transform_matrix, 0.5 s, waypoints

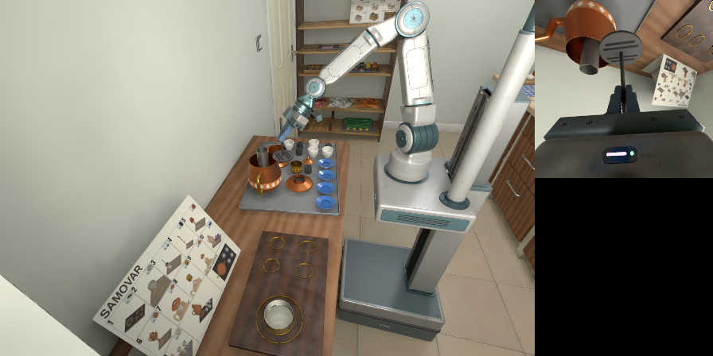R 553 73 312, 54 37 -75, -57 82 0, 8. Camera 304 965 827, 27 -75 -61, -96 -28 -8
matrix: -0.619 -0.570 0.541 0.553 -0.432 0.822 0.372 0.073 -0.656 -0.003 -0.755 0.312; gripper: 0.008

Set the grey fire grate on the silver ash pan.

matrix: -0.481 -0.770 0.419 0.513 -0.579 0.638 0.508 0.268 -0.659 0.002 -0.752 0.272; gripper: 0.000
